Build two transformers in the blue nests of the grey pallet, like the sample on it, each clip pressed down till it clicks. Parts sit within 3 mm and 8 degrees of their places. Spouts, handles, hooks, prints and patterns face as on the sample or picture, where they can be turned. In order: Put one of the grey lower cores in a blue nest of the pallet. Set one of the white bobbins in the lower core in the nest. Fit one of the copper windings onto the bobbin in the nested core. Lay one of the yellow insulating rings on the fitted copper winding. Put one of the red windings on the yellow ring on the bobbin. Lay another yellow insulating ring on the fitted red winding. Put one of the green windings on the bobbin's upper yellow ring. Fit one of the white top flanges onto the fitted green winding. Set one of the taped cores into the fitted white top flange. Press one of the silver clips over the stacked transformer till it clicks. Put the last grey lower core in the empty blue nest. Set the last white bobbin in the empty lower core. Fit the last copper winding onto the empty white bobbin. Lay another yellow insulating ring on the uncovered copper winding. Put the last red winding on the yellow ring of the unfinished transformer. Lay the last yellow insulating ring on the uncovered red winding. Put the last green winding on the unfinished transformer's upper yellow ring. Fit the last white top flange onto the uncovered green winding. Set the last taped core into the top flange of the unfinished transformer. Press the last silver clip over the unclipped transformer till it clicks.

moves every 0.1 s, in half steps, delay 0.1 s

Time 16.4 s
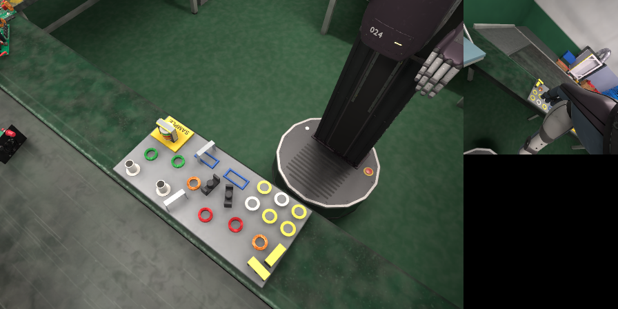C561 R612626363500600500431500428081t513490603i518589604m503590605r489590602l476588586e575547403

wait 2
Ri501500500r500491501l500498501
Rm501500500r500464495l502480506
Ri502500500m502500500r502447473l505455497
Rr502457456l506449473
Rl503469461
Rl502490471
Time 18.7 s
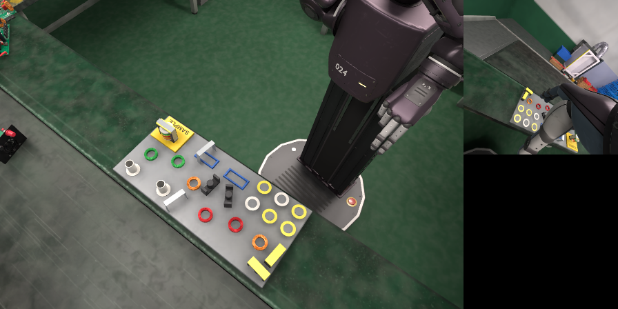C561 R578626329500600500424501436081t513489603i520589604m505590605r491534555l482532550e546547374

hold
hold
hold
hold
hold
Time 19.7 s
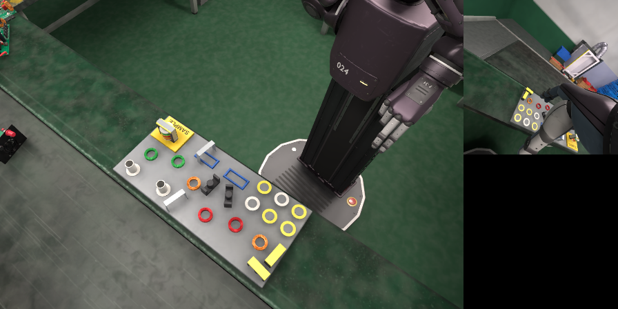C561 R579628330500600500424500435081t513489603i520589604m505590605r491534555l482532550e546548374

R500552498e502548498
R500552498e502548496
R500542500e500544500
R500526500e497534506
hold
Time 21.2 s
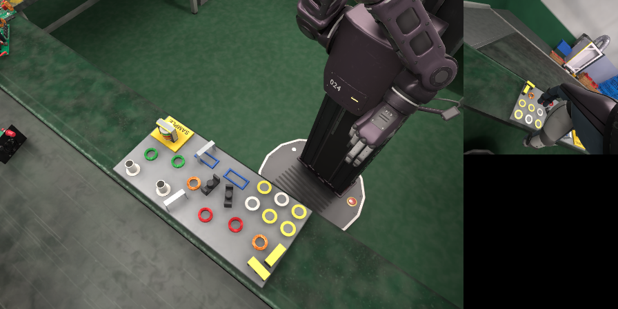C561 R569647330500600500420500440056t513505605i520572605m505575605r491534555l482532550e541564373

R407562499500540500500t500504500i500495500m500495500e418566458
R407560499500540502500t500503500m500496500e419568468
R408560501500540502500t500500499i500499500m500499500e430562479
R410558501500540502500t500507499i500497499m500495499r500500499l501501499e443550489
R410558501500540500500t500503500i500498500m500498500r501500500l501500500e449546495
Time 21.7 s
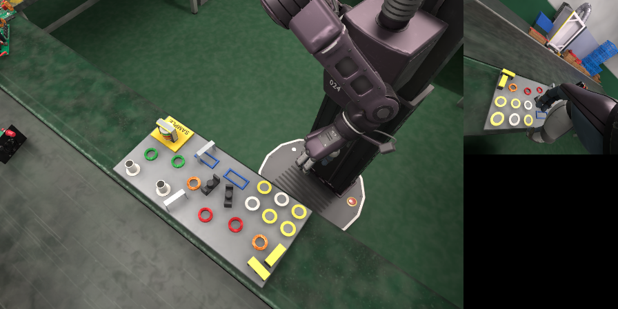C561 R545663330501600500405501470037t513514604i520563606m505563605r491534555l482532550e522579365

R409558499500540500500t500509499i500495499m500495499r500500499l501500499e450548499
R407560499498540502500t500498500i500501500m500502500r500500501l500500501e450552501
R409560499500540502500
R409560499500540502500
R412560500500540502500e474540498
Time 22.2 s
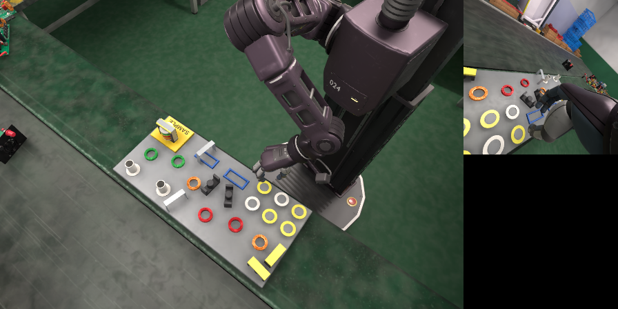C561 R521679330501600500400501506031t513518604i520561605m505562605r492534556l482533550e509592365

R414560500500538502500e484534496
R419558498498532500500e482540496
R436554498498520500500
R452546501
R476534500
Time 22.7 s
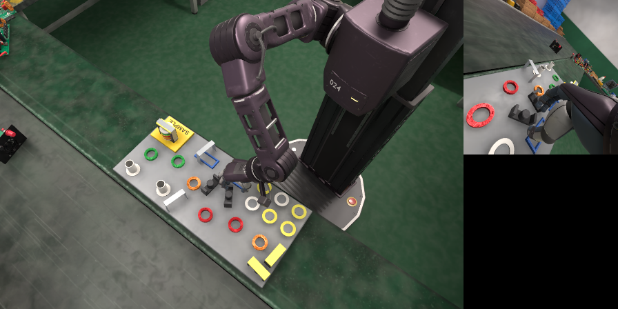C561 R500694330501600500406501535034t513516604i520562605m505563605r492534556l482533551e502603365

R494524499e490526501
R502512500e492520501
R502504500
hold
hold
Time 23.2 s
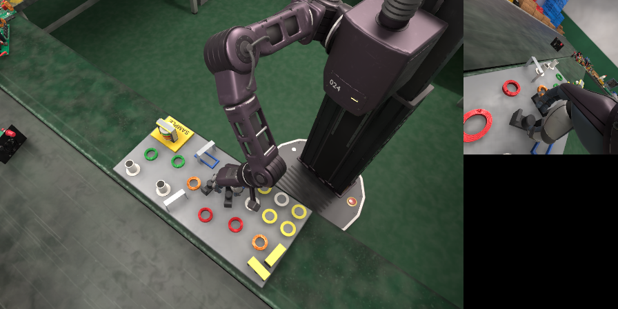C561 R496700330500600500406500535034t513516604i520562605m505563605r492534556l482533551e500608365

hold
hold
R504498500
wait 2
R502498502
hold
R502498500
R502506500
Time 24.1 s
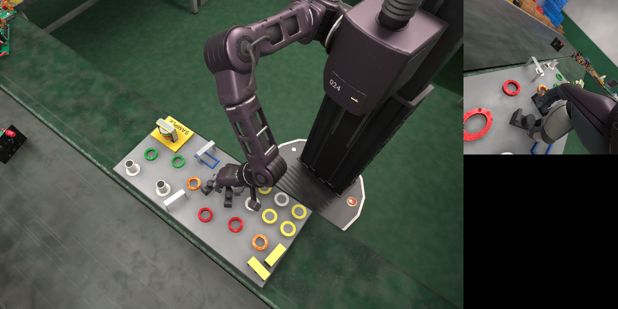C561 R496700330500600500406500535034t513516604i520562605m505563605r492534556l482533551e500608365

R502518500
R502528500
R502528498
R502522500
R502514500
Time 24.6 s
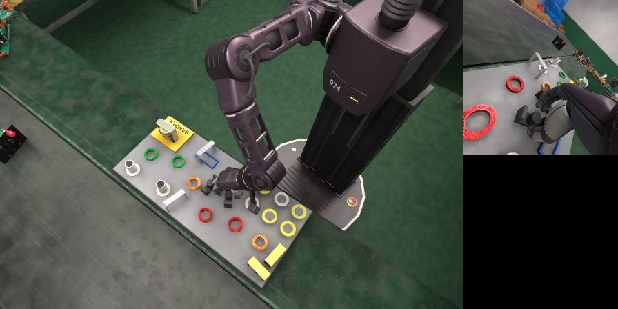C561 R496705330500600500406500535034t513516604i520562605m505563605r492534556l482533551e500612364

R502506500
hold
hold
R502500502t500505500i500495500m500495500
R502502500t500511500i500489500m500489500
Rt500511500i500489500m500489500
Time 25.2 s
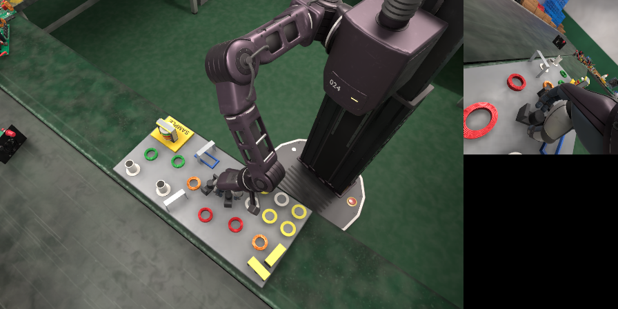C561 R496707330500600500406500535029t513518604i520560605m505560605r492534556l482533551e500614363

R502500500t500505500i500498500m500498500
Rt500504499i500499499m500499499r500500499l500500499
R502496502502498500500t501513496i499495498m500495497r500500497l500500498
R502486504502488500500t502521492i498489496m500490495l501500498
R505474506500476500500l501500498
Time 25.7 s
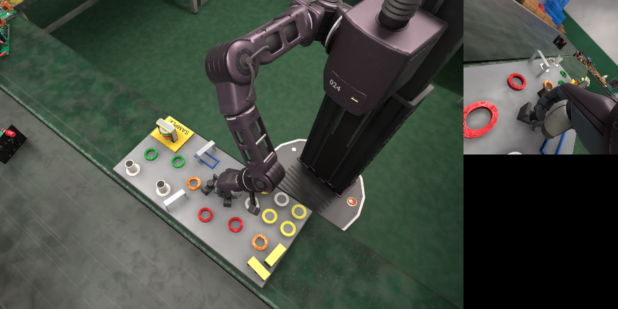C561 R496707330501600501406500534015t513527604i520553605m505554604r492534554l482533549e500614363

R507470515498462502500t502520492i498487496m499489496r500500498l501500498
R513474527500448500500r500500498e476472538
R515482533500440500500r500500498l500500498e465484550
R515486535500440500500r500500498l500500498e457496558
R516490537500440500500e465494554
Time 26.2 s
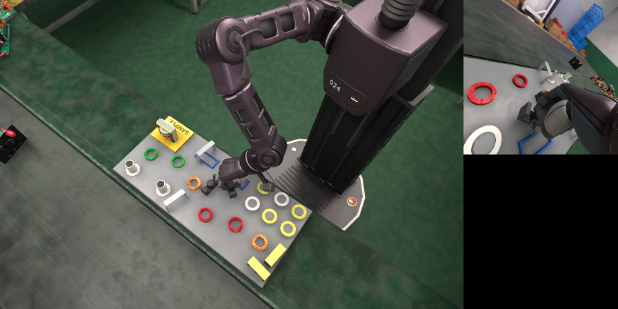C561 R499701335500600500400500493013t513527604i520552605m505553605r492534551l482533546e495607371

R515494535500440500500r500500498l500500498
R515500535500438500500e469500555
R515508533500442500500e458526570
R510516523500460500500r500501498l500501499e465536556
R505520510500480500500e479538532
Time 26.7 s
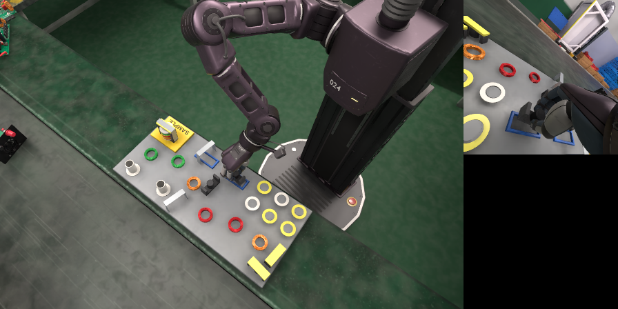C561 R502701344500600500417500444013t513527604i520552605m505553605r492533549l482533544e486608386

R504514502e491522511
hold
hold
Rr499501499l500501499
R502500500
R502504498496498500500
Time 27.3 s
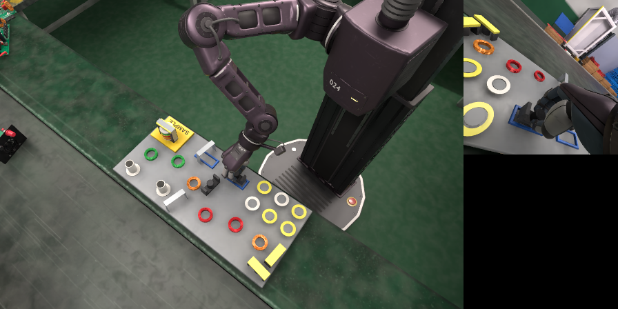C561 R502704345500600500420500440013t513527604i520552605m505553605r492535547l482534543e483613390

R504508498492496501500e490526517
R502512500494496501500e490534519
R502512502e491526515
R502508500e497516506
R502504498
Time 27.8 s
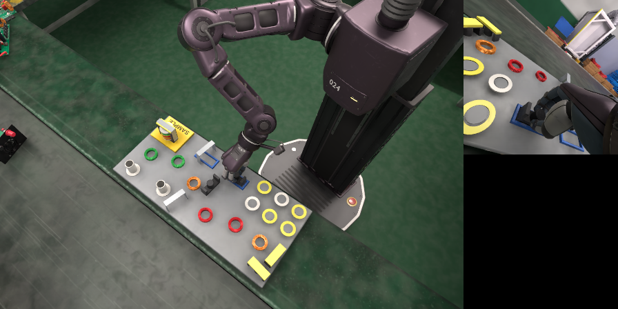C561 R502706345500600497421498438013t513527604i520552605m505553605r491535547l482535542e482618392

hold
hold
hold
R502500500t500511497i499494498m500495498
R502502500t501500500i500499500m500499500
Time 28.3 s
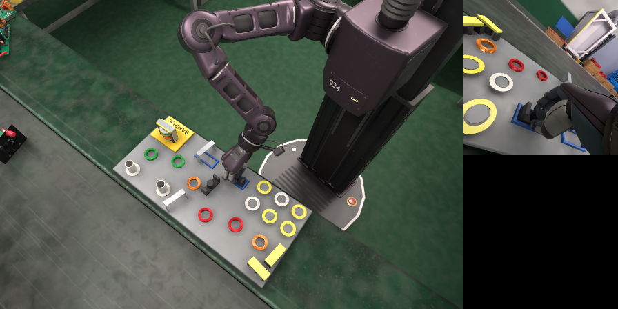C561 R502707345500600497422498438013t513527604i520552605m504552605r491535547l482535542e481619393

Rt500498500i500502500m500502500
R502498500t500496500i500504500m500504500
R502486500t500490500i500511500m500511500r500500501l500500501
R498468498t500490500i500510500m500511500r500499503l501498504
R484454496t500493500m501507500r500499506l500499503e493472535
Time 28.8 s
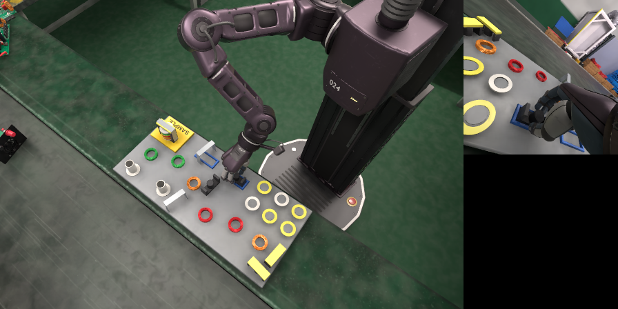C561 R502705345500600497421498438029t513519604i520560605m505560605r491535547l481535543e481618393

R461450494500498500500i500502500m501502500l501499505e488482561
R433456490502496500500e484496582
R412466486r500500502l501499503e486512582
R398476482502496500500r500500502e489524573
R394482480502496502500l500500501e493524553
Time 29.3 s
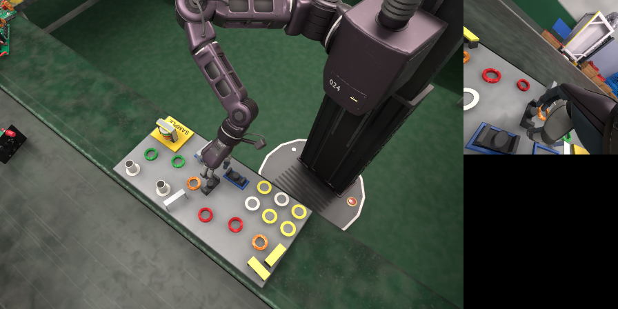C561 R487695342500600498423499437038t513514604i520564605m505564605r491534554l482533549e479615408

R394486482502496502500r500500502l500500501e496524539
R396488482502496502500r500500501
R400492483500496502500
R406494485500496502500
R420502487
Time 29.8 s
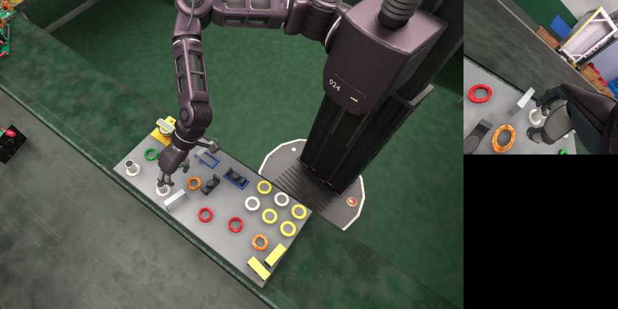C561 R459692338500600499425500434038t513514604i520564605m505564605r491534555l482533550e478619416

R439508490500498502500
R467516493
R488518497
R500512500500500500500
hold
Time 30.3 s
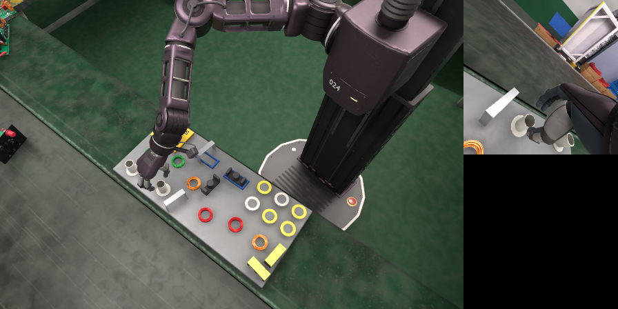C561 R448695336500600500426500433038t513514604i520564605m505564605r491534555l482533550e478621412

R504498500
hold
R504500500
R504512500
R504524500
R504528500
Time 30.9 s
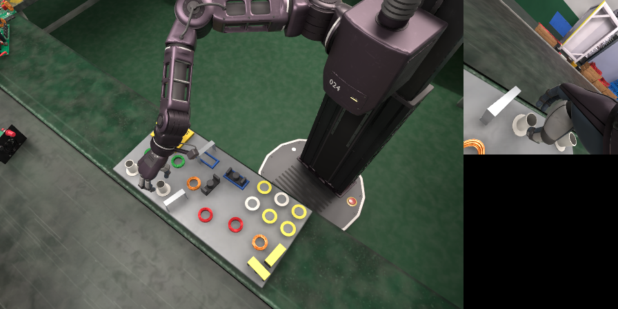C561 R448697336500600500426500433038t513514604i520564605m505564605r491534555l482533550e478622411

R504526500
R504518500
R502510500
hold
hold
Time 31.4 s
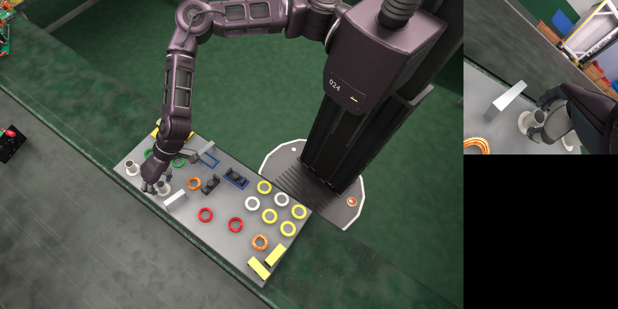C561 R448703336500600500426500433038t513514604i520564605m505564605r491534555l482533550e478626410

hold
Rt500511500i500488500m500489500
R504500500
Rt500511500i500492500m500489500
R502500500t500498500m499500500
Rt501505499i499497499m500498499r500500499l500500499
R502498500t501513496i499494498m500495497r500500497l501500498
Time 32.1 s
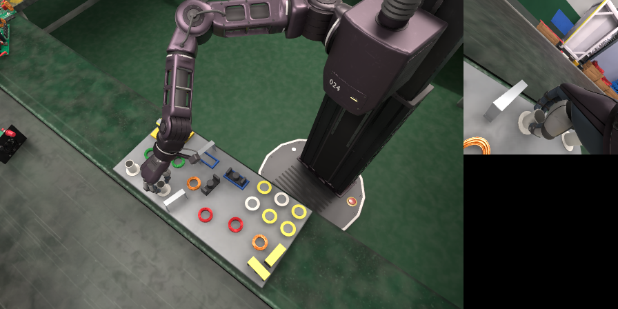C561 R448703336500600500426500433022t512521605i520555606m505556606r491534555l482533550e478626410

R502482500t502518495i499492498m500493497
R504464500i499492498l501500498
R512442501500496502500t501517495i499491497m499491497r500500498l501500498
R524430504500494500500r500500498e502454522
R555434509500492500500r500500498l500500498e503454532
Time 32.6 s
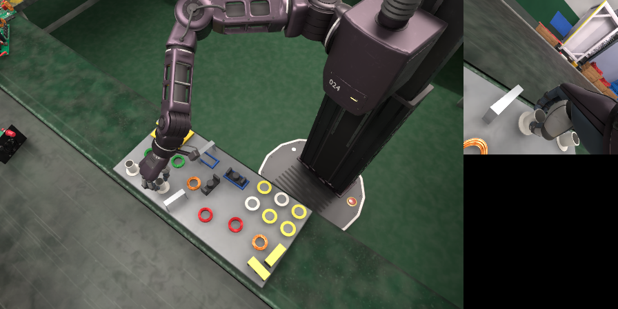C561 R449696336500600500426500432019t513523604i520553605m505555605r491534552l483533547e478622412

R588448514500492500500r500500498l500500498e503466536
R606472516502490500500e503480528
R614492517502490500500r500501498l500501498e502492516
R618504517500488500500e501502506
R616508517500488500500
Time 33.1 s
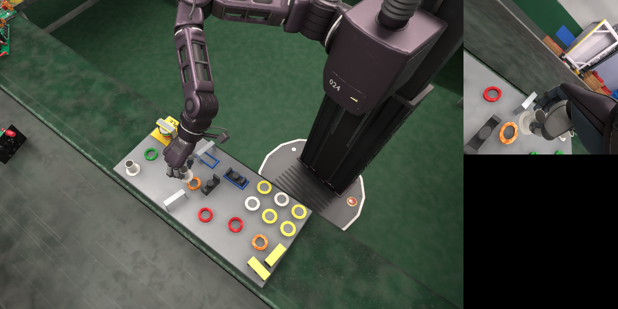C561 R470686340499600500432500427018t512523604i520553605m505555605r492534549l482533545e478615419

R612512517500490498500i498492498r500501498l500501499
R606514516502492498500
R590518514502494498500
R569522509500496500500
R541524506500498500500
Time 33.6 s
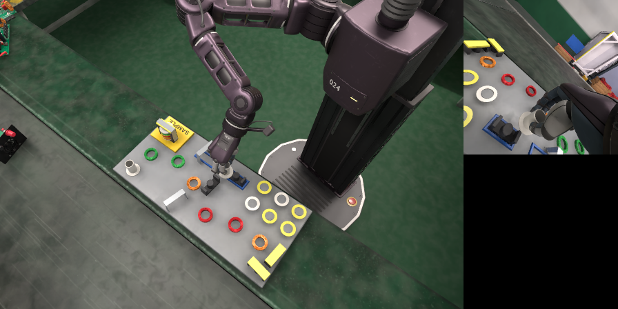C561 R497689344499600500438500421019t512523604i520553605m505555605r492535547l482535543e478618415

R518522502
hold
R502504500
hold
hold
R502504498498500498500
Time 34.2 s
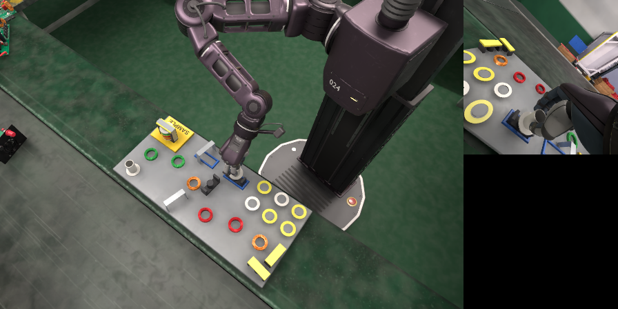C561 R502693345500600500439500421019t512523604i520553605m505555605r492535547l482535543e478622412

R502508498496500496500
R502512498
R502512498
R502514498
R502518500
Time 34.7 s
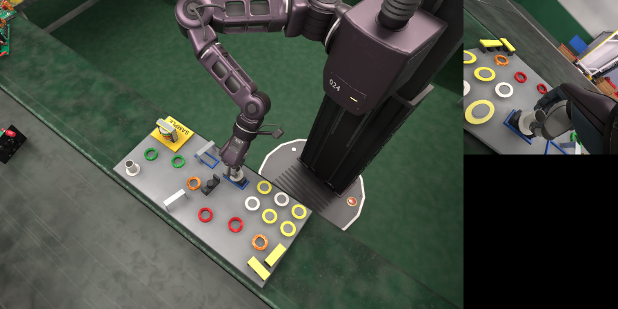C561 R502695344501600498439499421019t512523604i520553605m505555605r492535547l482535543e477624413

R502520500
R502518500
R504512500
R504508500
R502504500e500498498
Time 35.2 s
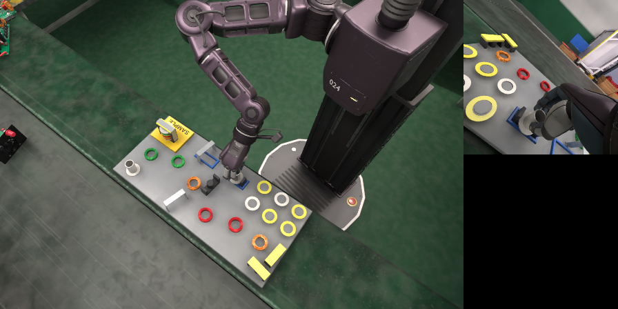C561 R502700344501600498439499421019t512523604i520553605m505555605r492535547l482535543e477628412

Re500498500
R502500500
hold
Rt501513496i499493498m500494498r500501500
Rt500504499i500498499m500498499
R502502500t500499500i500501500m500501500r500499500
Rt500497500i500503500m500503500r500499500
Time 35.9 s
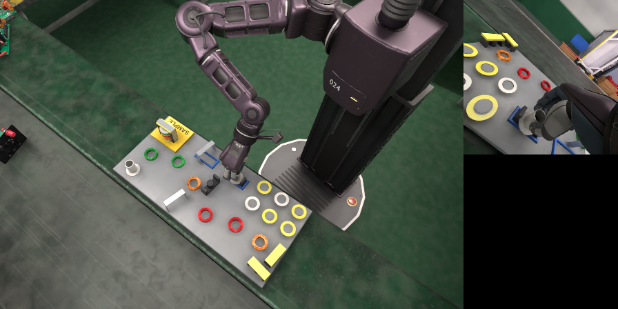C561 R503701344501600498439499421020t512522604i520554605m505555605r492536547l482535543e477628412

R502498500t500495500i500505500m500505500
R504484496t500484500i500519500m500517500r500500503l500500502
R505470487t500487500i500516500m500513500r500499503l500499503
R513468463500510500500i500510500r500499506l500500504
R522474436500520500500t501498500m501502500l500500503e514480412
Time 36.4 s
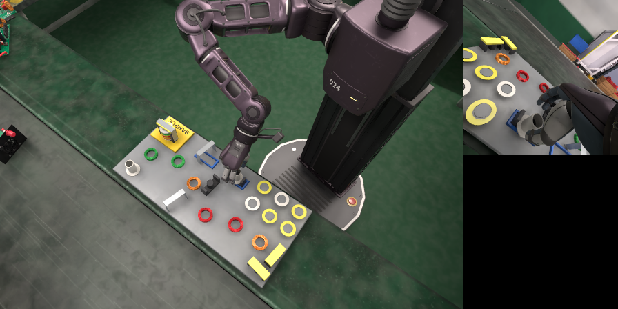C561 R503697343501600498438499421050t512508604i520571606m505570605r492534550l482534545e478626411

R532486411502528502500l500500502e530468369
R536494396502534502500r500500502l501499503e552458346
R538500390502538502500r500500502e570462349
R536502390500538502500l500500501e583472363
R536508392500536500500l500500501e582498386
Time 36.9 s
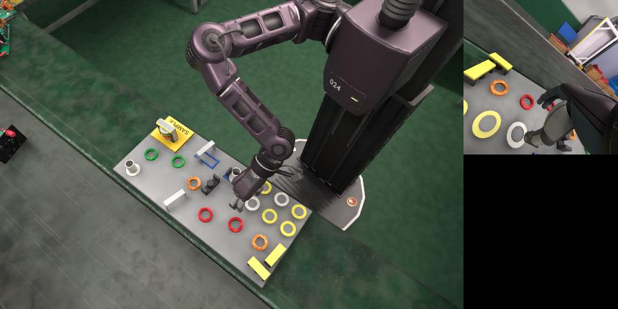C561 R511695318500600500419500442052t513507604i520571606m506571605r492534555l482533550e487618379

R537514400500532500500e572530411
R531522421500524500500e552562439
R523530444500516500500
R511532469e520554482
R505526487e508538495
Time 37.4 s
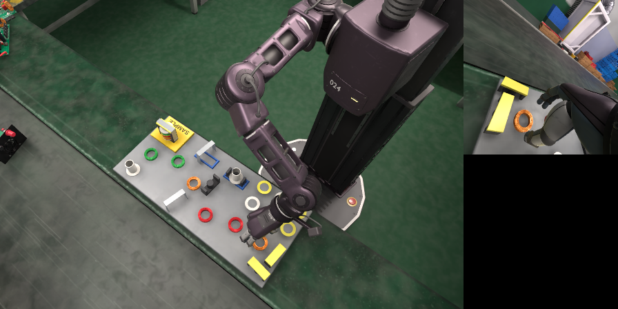C561 R518700297501600501408501462052t513507604i520571606m506571605r492534556l482533550e504626358

R500516500
hold
hold
hold
R502510502500500502500
R502520502
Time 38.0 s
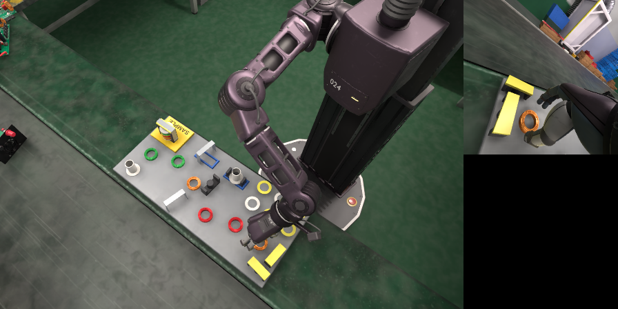C561 R518703297501600500408501462052t513507604i520571606m506571605r492534556l482533550e505631358

R502524502e502524500
R502520502e500524502
R500516502
R500508500
R502504500
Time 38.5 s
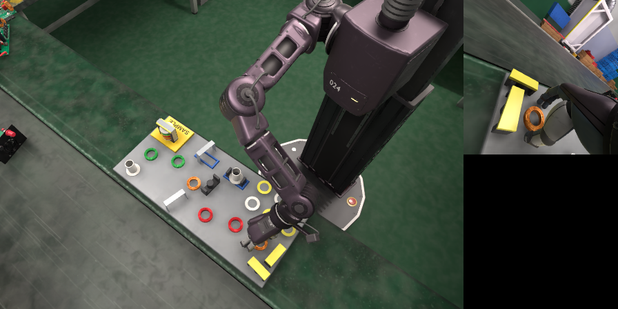C561 R518708297500600500408500462052t513507604i520571606m506571605r492534556l482533550e505636358

hold
hold
hold
R502500502t500512500i500489500m500488500
hold
Rt500507500i500493500m500496500
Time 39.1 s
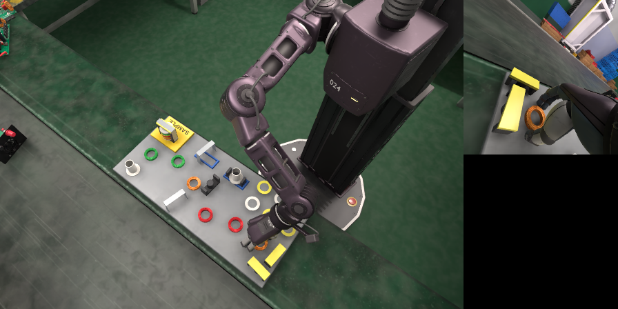C561 R518709297500600500408500462040t513513605i520566606m506565606r492534556l482533550e505636357

R502500500t500505499i499500499m500498499l500500499
Rt501513498i499497499m500495498r500500498l500500498
R500498502t501518496i499493498m499491497
R499486506r500500497l501500498
R495472515t501518496i499490498m500490497l501500498e487470507
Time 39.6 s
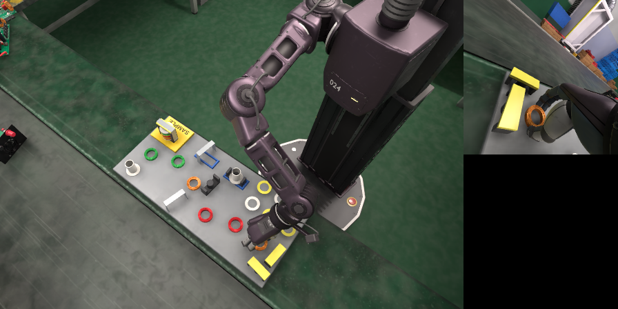C561 R518709297500600500408500462035t513516604i520564605m505563605r492534554l482533548e505636358

R489464537500492502500r500500498e472450521
R482462560500480502500r500500498l500500498
R474462583500470500500r500500498l500500498
R469464597500466498500e439420578
R466464604502464500500r500500498l500500498e448420585
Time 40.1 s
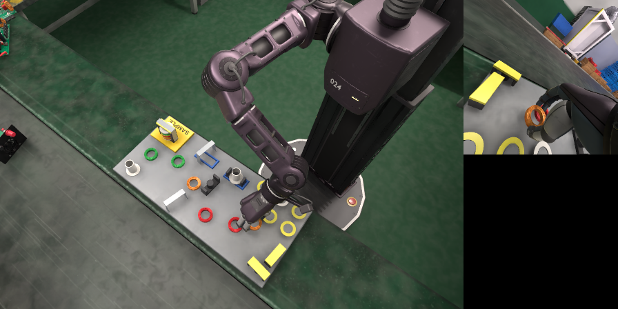C561 R513700311499600500415499448035t513516604i520564605m506563605r492534551l482533545e496625366

R468466608502464500500e448436603
R470470603502464500500
R471474597502468500500r499501499l500501499e454478625
R476484583502476500500e461508620
R482494566500484500500e468530611
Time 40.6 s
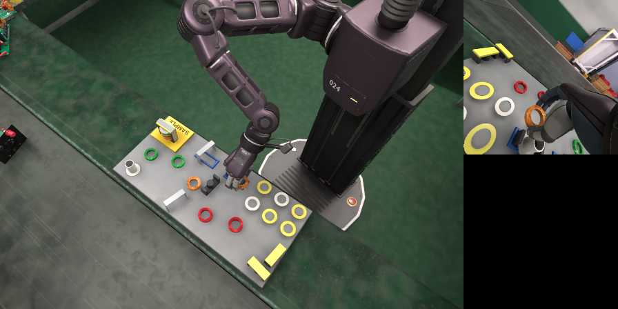C561 R504692337499600500434499425035t513516604i520564605m506563605r492534549l482534544e482611394

R490508539500492500500r500501499l500501499e481536572
R496516516e491534533
R500512502e497518508
hold
hold
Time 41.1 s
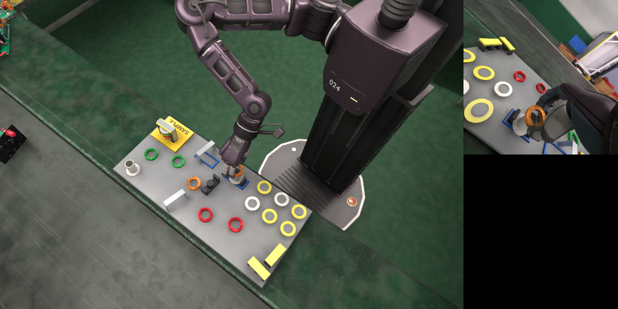C561 R502694345500600500438499421035t513516604i520564605m506563605r492535547l482535543e478618409

R502500500
hold
hold
hold
R502500498
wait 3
R502504502502498500500
R502508502e499516506
R502510500e497520508
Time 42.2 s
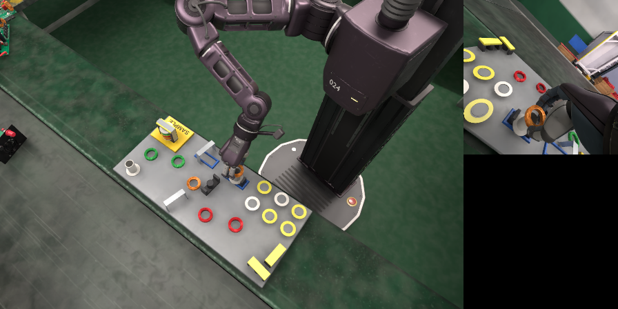C561 R502695345500600500439500421035t513516604i520564605m506563605r492535547l482535543e478619409

R502510500e499522506
R502514500e498520504
R502518500
R502524500
R502528500
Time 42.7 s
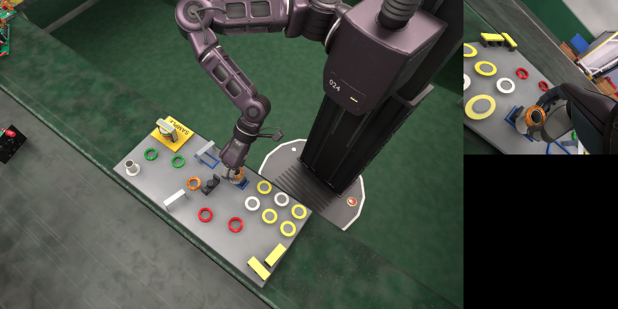C561 R502699345500600501439500421035t513516604i520564605m506563605r492535547l482535543e478624410

R502528500
R502526498
R504520500
R502514500
Rt500518496i500491499m499490498r500501499
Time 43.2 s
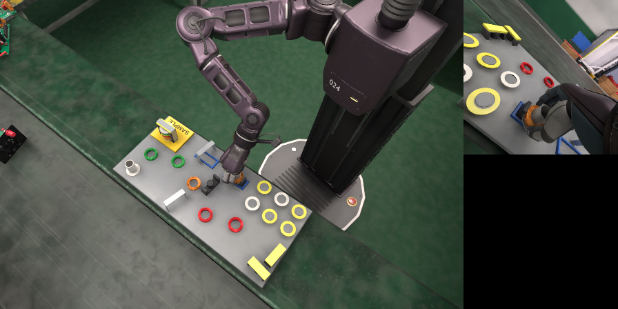C561 R502706345500600501439500421035t513516604i520564605m506563605r492535547l482535543e478629409

hold
hold
R502500500t500509499i499496500m500495499
R502502498t501500500i499500500m501500500r500499500
Rt501498500i500502500m501502500
